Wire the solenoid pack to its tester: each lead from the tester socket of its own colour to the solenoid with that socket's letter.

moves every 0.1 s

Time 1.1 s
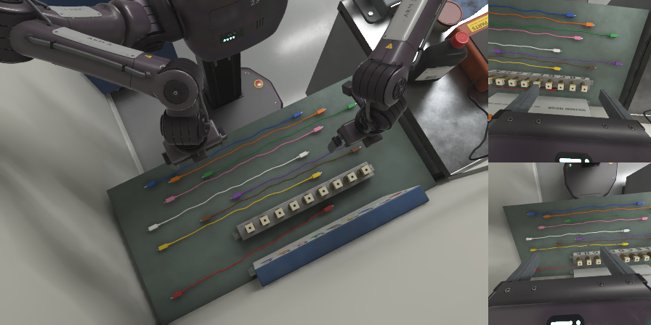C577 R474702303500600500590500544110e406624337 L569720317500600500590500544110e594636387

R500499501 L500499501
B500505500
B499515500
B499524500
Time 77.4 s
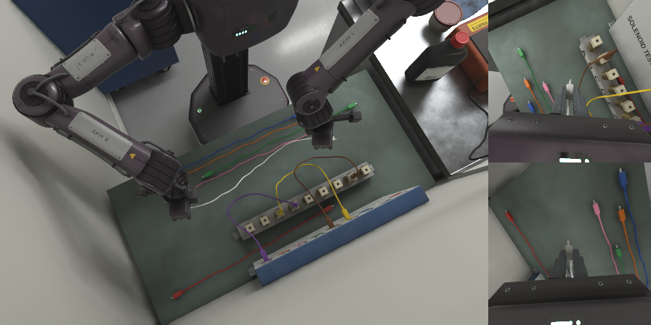C577 R461752276505597478491523597012e395674327 L563747326537593495487500401012e580639370

R533479513498509485500 L518476505500517500500
R535483514497509485500 L519479504500515500500
R536489515498509484500 L520485503500513500500
R538494515498509484500 L521491502500512500500
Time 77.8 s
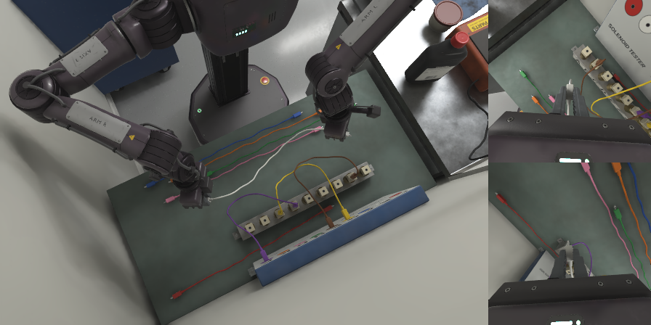C577 R476745282524593472511526596012e392675330 L572739327535593487465500406012e588632380

R539496516497509484500 L521493502500512499500
R539497517497509484500 L521494502500512500500
R538497517497509484500e503499497 L521494502500511500500e522505518
R538496516497509485500 L521495502500511500500e526511517
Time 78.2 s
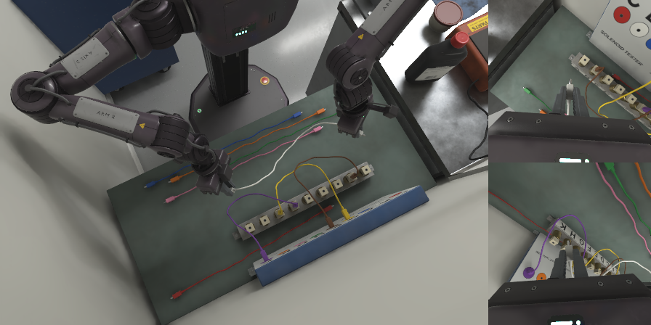C577 R493744288541584463530525592012e393676330 L581736328532593482449501414012e596631389

R538495516497509485500 L521495501499511500500e526512518
R538497517498509484500 L521495502499511500500e522510520
R538497516498509484500 L521495502500511500500e520511521
R537496516497508484500 L520494502500511500500e521514521
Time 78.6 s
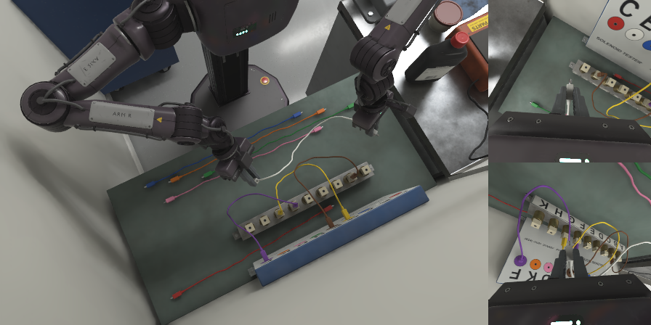C577 R510743295553571454548519586012e398676324 L590734328528593476435500424012e606636398

R537496515497508484500 L521494502500511500500e521517521
R536498513497509484500 L522495502500512500500e520517522
R533503506497509485500 L525496502500513500500e519518524
R530508497497508485500 L527497501500515499500e519522526
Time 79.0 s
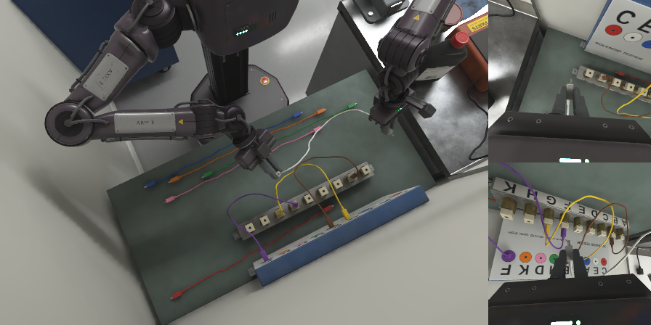C577 R525744298561556444563509577012e407680316 L600733328523593471422500438012e615643409

R526513488497508486500 L528498501500515499500e517523526
R522516480497507488500 L528499502500515500500e514523524
R522516476498505491500 L521499501500512500500e509516517
R523514475498503494500 L513500501500507500500
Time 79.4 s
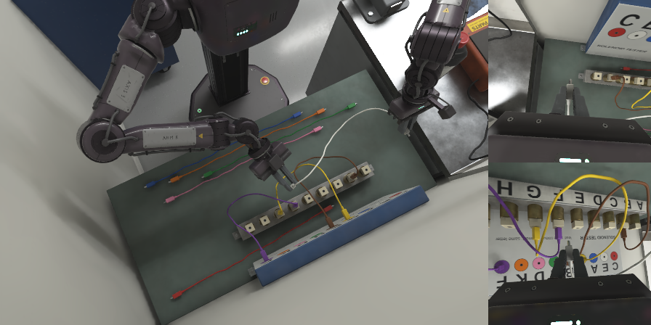C577 R536751289563544436571501571012e420688309 L611732328517593467411500454012e622653420

R520513479 L505499501500503499500
R516513484
R513511491500500499500
R512510498
